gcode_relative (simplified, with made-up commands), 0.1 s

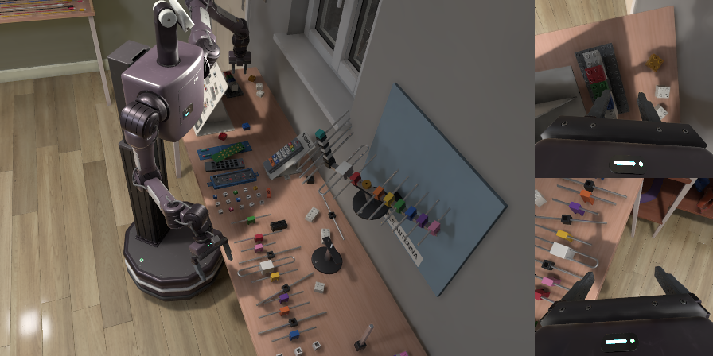R 436 -399 109, 45 -19 -88, -39 -92 0, 110. L 13 722 101, -5 17 -98, 90 43 3, 50. Base. Camera 797 -1141 1448, -20 66 -73, 92 37 9

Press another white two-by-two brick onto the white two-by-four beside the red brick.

T2 G91 G1 X14.4 Y-1.4 Z-2.7 A0.6 B0.1 C-4.1 S50.3
